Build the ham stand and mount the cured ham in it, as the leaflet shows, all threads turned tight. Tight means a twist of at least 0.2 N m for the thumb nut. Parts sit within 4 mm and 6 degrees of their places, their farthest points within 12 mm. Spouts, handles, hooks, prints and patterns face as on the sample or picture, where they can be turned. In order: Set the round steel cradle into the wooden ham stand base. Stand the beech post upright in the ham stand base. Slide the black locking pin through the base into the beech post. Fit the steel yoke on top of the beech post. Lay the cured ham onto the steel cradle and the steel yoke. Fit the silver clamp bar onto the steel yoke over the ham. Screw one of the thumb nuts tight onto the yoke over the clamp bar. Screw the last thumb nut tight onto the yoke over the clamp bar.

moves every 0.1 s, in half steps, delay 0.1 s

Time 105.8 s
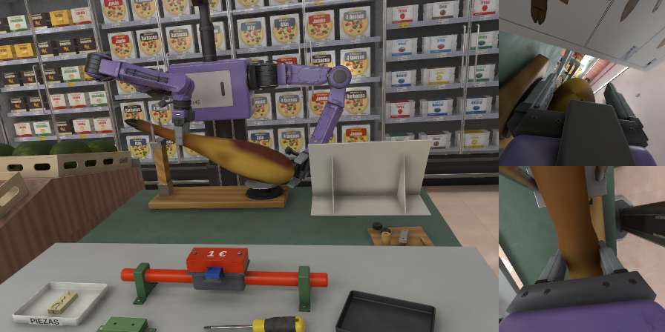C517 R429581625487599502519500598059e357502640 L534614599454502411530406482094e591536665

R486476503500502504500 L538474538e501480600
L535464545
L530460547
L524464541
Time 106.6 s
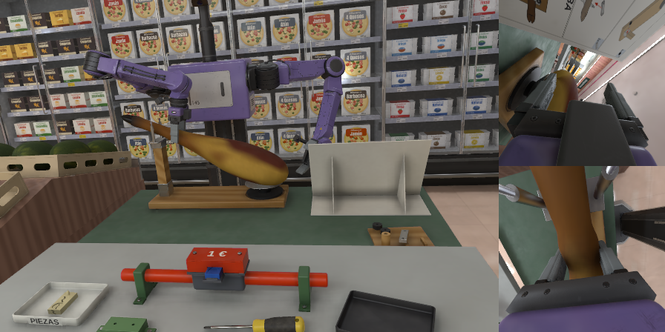C517 R425579626483599503520501598059e356501642 L544605611454503411530406482094e590528691

hold
hold
hold
hold
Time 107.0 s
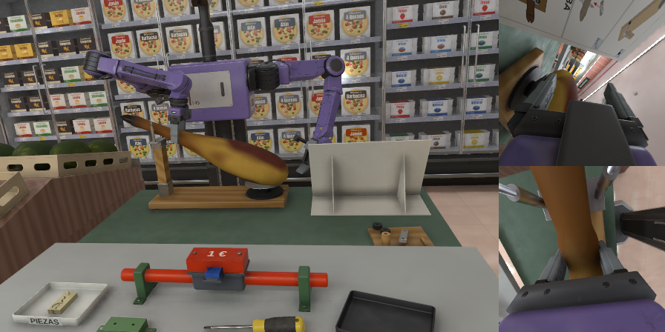C517 R425579626483599503520501598059e356501643 L544605611454503411529406481094e590528691

hold
hold
R503488503 L500498504
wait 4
R499490502
hold
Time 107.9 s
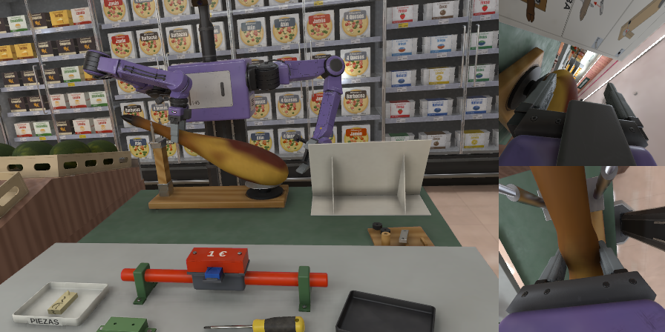C517 R425578626483599503520501598059e356501643 L544605611454503411529406481094e590528691

R494492504
R491494505
R489498506
R497500503
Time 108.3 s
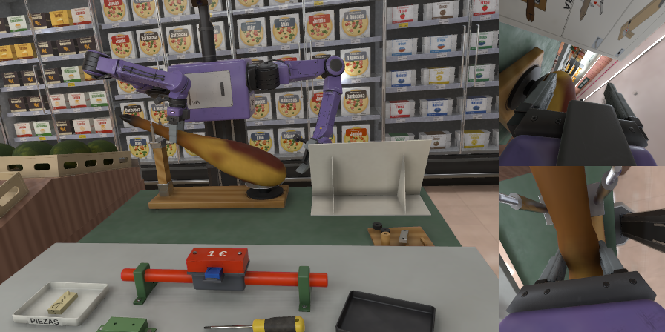C517 R423579627482598503519501598059e355500643 L543604611454503412529406482094e590528691

R504502500
R510502498
R512502497
R512500497 L506500502
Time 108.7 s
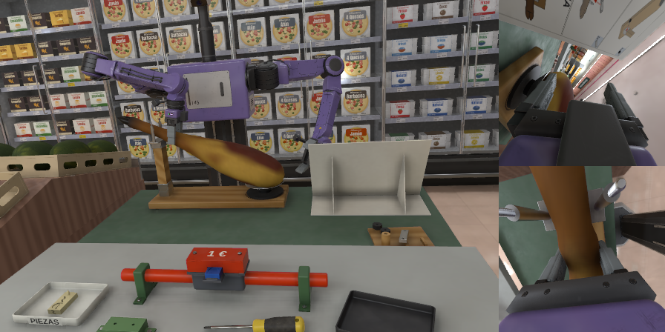C517 R422580627483599503519501598059e354501644 L543604611454503412529406481094e590528691

R512500497499502497500 L506502501
hold
hold
hold
hold
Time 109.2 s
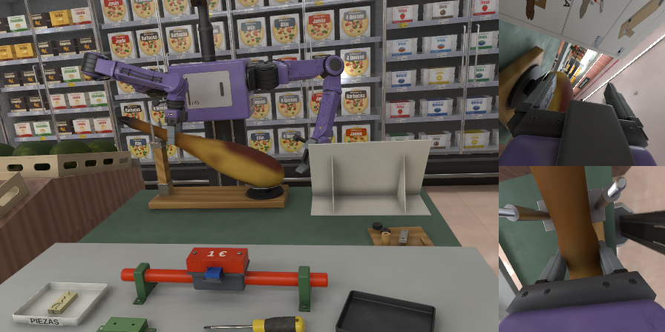C517 R422580627483599503519501598059e354502644 L543604612454503411529406482094e590528691

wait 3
R512498497
R510496498
hold
R508494497
R507502499499502497510 L503500499
R507502499499502497503
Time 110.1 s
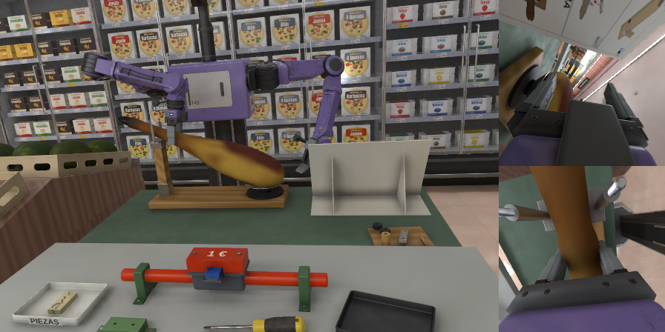C517 R422580627483599503519501598059e353502644 L543605612454503411529406482094e590528692

hold
hold
R501504498499502497522
hold
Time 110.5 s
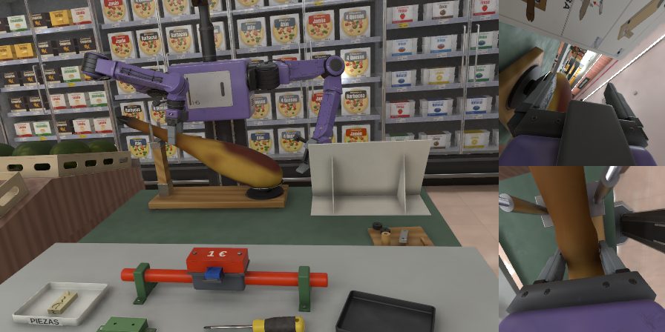C517 R422580627484599502520501598064e353502644 L544605612454503411529406482094e590528692

R500502500500500500500
hold
R499500502
hold
hold
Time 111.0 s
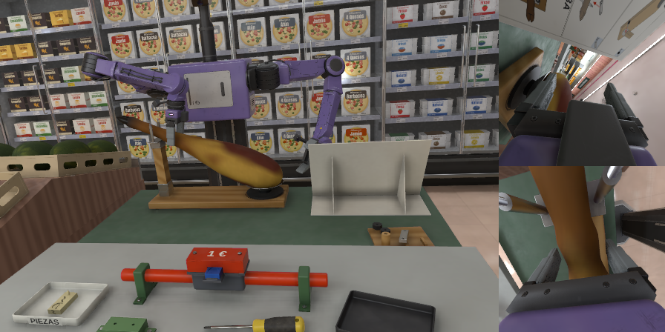C517 R422581627484599502520501598085e353502644 L544605611454503411530406481094e590528692

hold
hold
hold
R498500499
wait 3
R500500500500500500460
R500500500500500500460
R500500500500500500460
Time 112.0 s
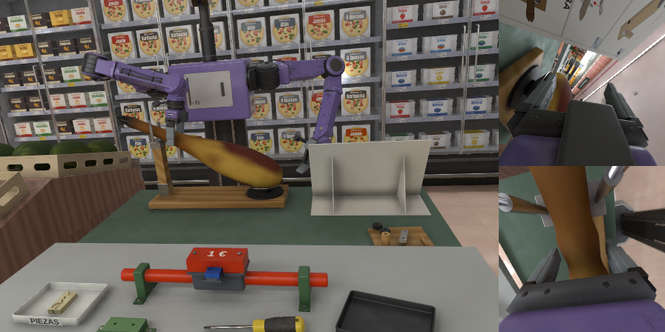C517 R422581627484599502520501598076e353502644 L544605611454503411530406481094e590528692

R500500500500500500490
R500500500500500500490
R500500500500500500490
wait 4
R500498500
R500494500
R503490499498500499500
R505486498
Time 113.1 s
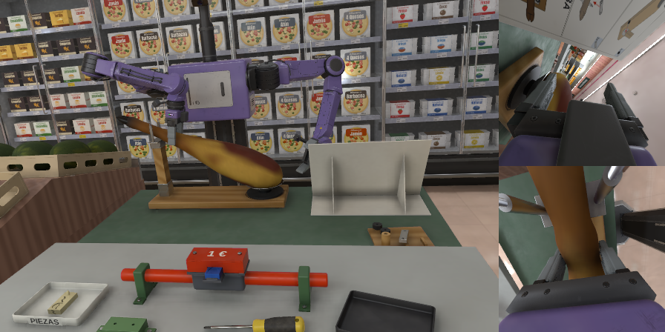C517 R422581627484599502520501598063e353502644 L544605611454503411530406481094e590528692

R512486497494498499500
R522488494490496498500
R530490491488494497500
R537492490486494496500
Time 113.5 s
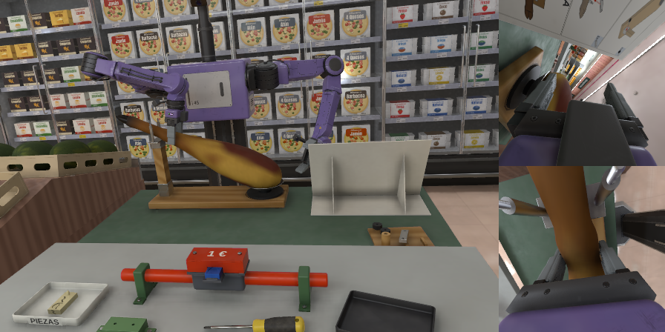C517 R422580627483599501520502598063e354501644 L543604611454503412529406481094e590528692

R539492490 L508504501
R539494490
R534494493505500493500
R528496495514504493500 L512504498
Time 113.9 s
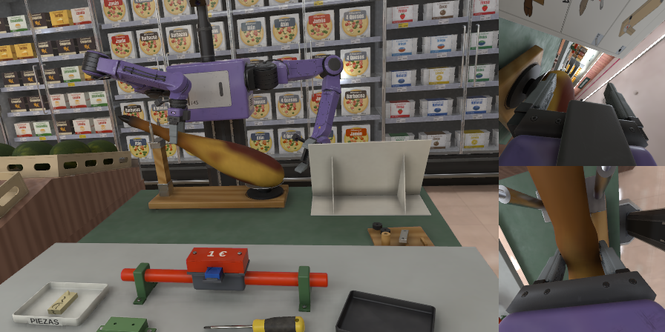C517 R424580627483598496518507598063e356500642 L542604612453503412529406482094e590528691

R526496496521506492500
R523494497520506493500
R521494496510504496500 L507504499
R517494496499500497500
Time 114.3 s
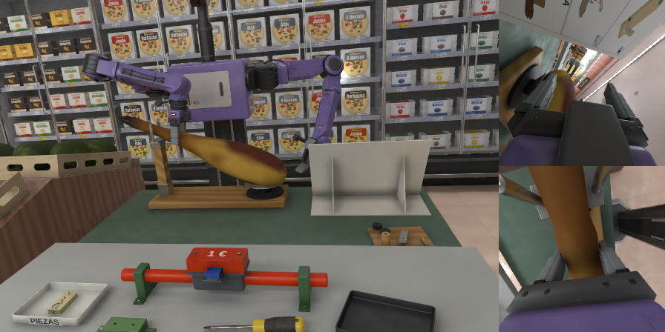C517 R426580627486599507522496598063e356503641 L543604612454503411529406482094e590528692

R516496494487496499500
R517496492483494499500
R517500492
R518504494494498498500
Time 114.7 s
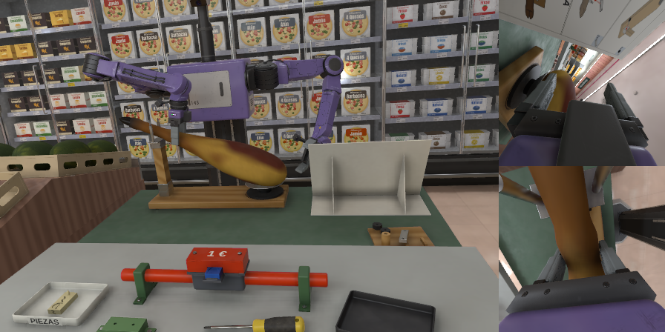C517 R426581626485599503520500598063e356502641 L543604612454503411529406482094e590528692

R519504495
R521502496502502496500
R522502494
hold
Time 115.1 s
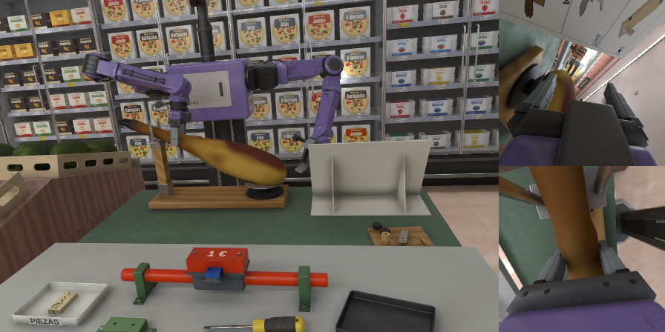C517 R425582626485599502520501598063e356503641 L543604612454503411529406482094e590528691

hold
L508504497
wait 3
R519502495
R518502494
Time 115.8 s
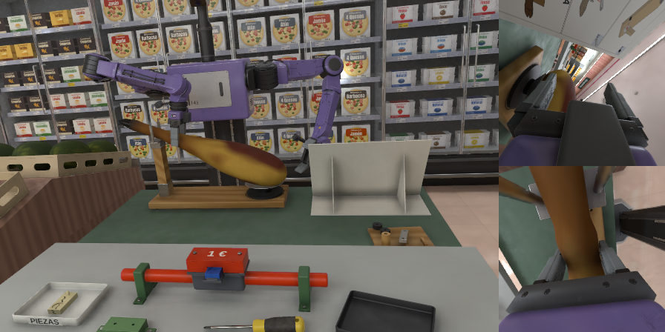C517 R425582626485599503520500598063e356503641 L543604612454503411529406482094e590528691

R515502495
R510502496
R508502497
R503502497
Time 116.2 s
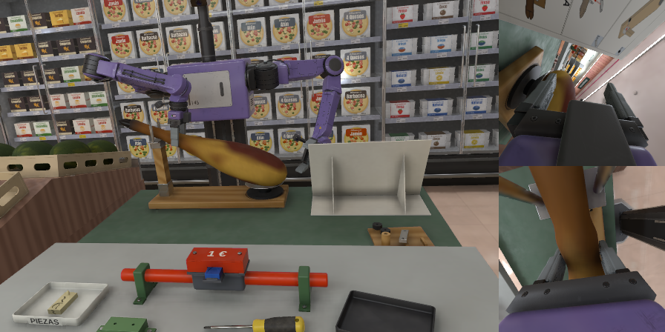C517 R425582626485599503520500598063e356503641 L543604612454503411529406482094e590528691

R503502499
R501502498
hold
hold
hold
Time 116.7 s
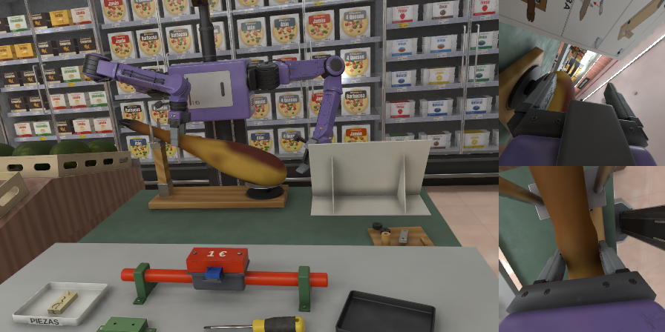C517 R425582626486599503520500598063e355503642 L544605612454503411530406482094e590528692

R501502498498500499510
R501502498498500499503
hold
hold
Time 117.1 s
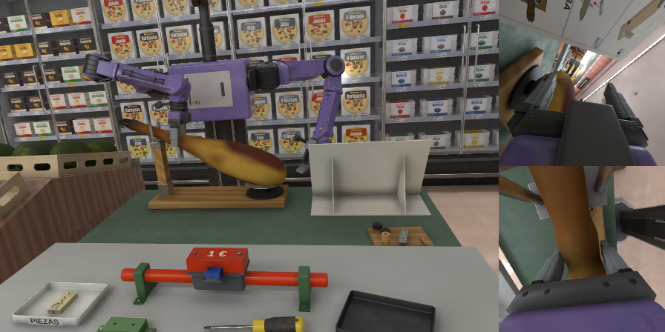C517 R425582626486599503520500598066e355503642 L544605611454503411530406481094e590528692

R499500502498500499519
hold
R500500500500500500500
hold
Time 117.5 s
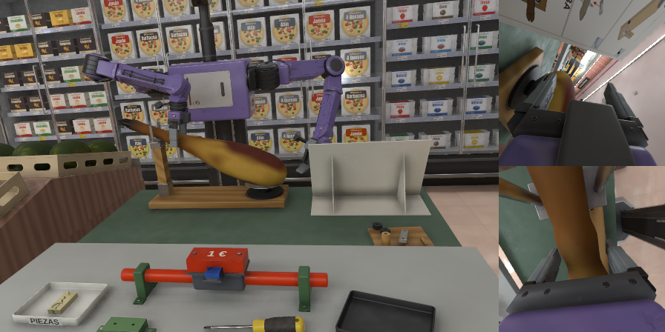C517 R425582626486599502520501598085e354503643 L544605611454503411530406482094e590528691

hold
hold
R500492500
R502482501
R504464500
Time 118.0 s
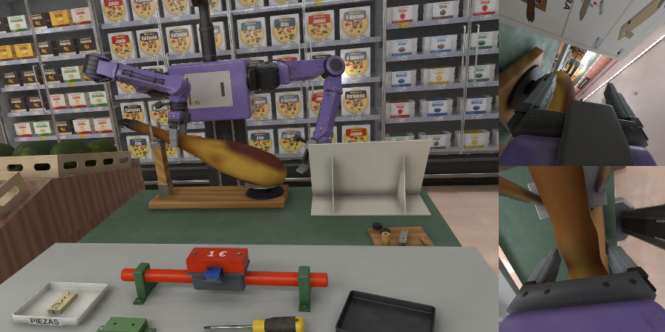C517 R425581626486599502520501598085e354503643 L544605611454503411530406481094e590528691

R506452501
R509442499
R509442499
R507452499
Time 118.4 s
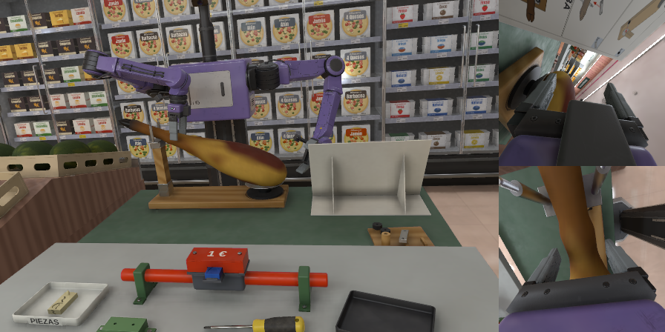C517 R426573626486599502520501598085e355499645 L544605611454503411530406482094e590528691

R503468499
R501484498
R500494500
hold
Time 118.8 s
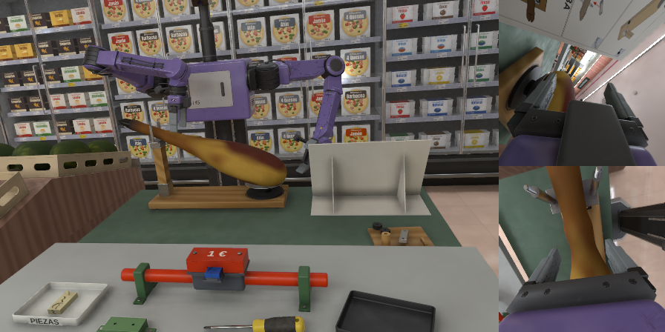C517 R427567626486599502520501598085e355497646 L544605611454503411530406482094e590528691

hold
B499500502
B497500508
B495500518
B492500528
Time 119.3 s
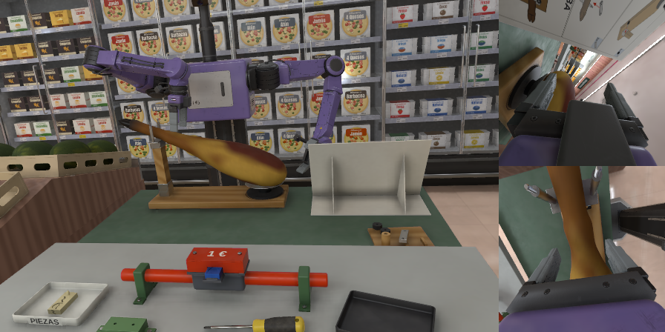C517 R428567626486599502519501598085e356497645 L544605612454503411530406482094e590528693

L503500503 B489500538
B486499546
R502498501 B483499554
B481499560
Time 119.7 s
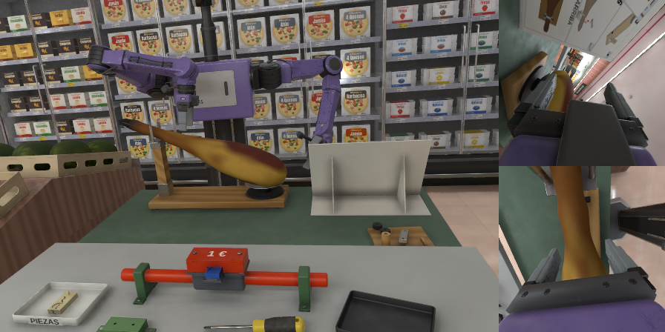C517 R436567627486599501509501600085e362497639 L554605626464503407531406485094e591528710

B479499566
L501498503 B478499572
B477498577
R501500503 B476498581
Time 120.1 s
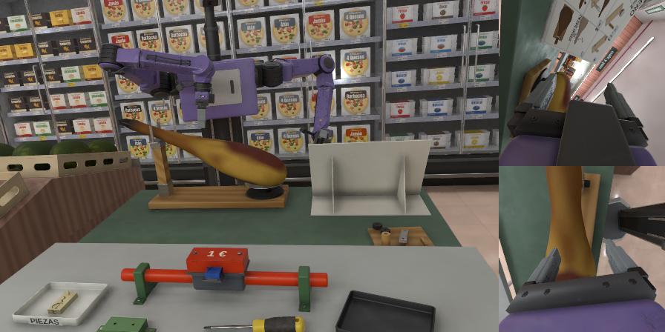C517 R452567632486599498490501600085e377497630 L567605653482503402534406491094e587528743

L499500502 B474498583
B474498584
B474498585
R498500499 B474498584
